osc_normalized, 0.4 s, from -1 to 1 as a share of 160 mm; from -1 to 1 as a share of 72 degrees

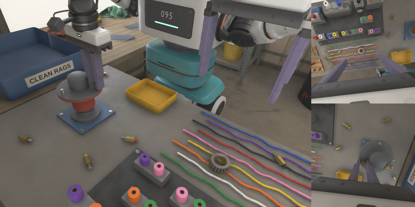R 441 -35 986, 0 -1 -100, 5 -100 1, 23. L 380 340 1118, 0 0 -100, 0 -100 0, 128. Base. Camera 740 432 1326, -62 -49 -62, -63 77 2

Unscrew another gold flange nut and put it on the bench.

[0.000, 0.000, 0.000, 0.000, 0.001, -0.161, 0.64, 0.000, 0.000, 0.000, 0.000, 0.000, 0.000, -1.00, 0.000, 0.000, 0.000]
